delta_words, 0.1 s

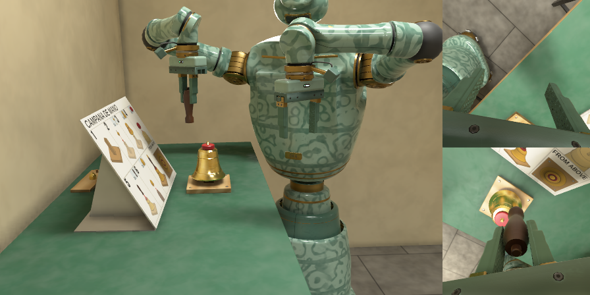R -98 151 1182, -1 100 0, -73 -1 68, 28. L 178 200 943, 1 100 1, -86 1 -51, 80. Base. Camera 417, -1 24 97, 100 2 0

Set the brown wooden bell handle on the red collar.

R right 32 down 28 near 15 ccw 3 close 10 L right 0 tipaway 0 B500500500
